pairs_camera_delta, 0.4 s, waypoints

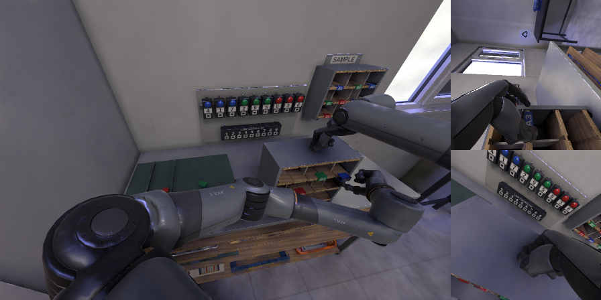R 356 12 580, -3 88 48, -6 -48 88, 0, tips 37 65 99, 25 45 64, 6 40 65, -13 37 59. L 477 121 566, -15 4 99, -90 42 -15, 25, tips 17 -17 124, 26 -74 125, 6 -44 75, -13 -40 67. Base. Head 37 38. Camera 643, 0 -79 -61

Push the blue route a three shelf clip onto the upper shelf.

R: position x=+3 y=+22 z=+14 rotation rx=-2.8 ry=+0.4 rz=-0.8 thumb thumb_x=-1 thumb_y=-17 thumb_z=+16 index index_x=+0 index_y=+1 index_z=+0 middle middle_x=+0 middle_y=+0 middle_z=+0 ring ring_x=+0 ring_y=+0 ring_z=+1 | L: position x=+0 y=+1 z=+1 rotation rx=+0.1 ry=+0.0 rz=-0.1 grip=-11 thumb thumb_x=+0 thumb_y=-7 thumb_z=+0 index index_x=-1 index_y=+11 index_z=+0 middle middle_x=+0 middle_y=+0 middle_z=+0 ring ring_x=+0 ring_y=+0 ring_z=-1 | base forward=+0 left=+0 turn_left=+0.0
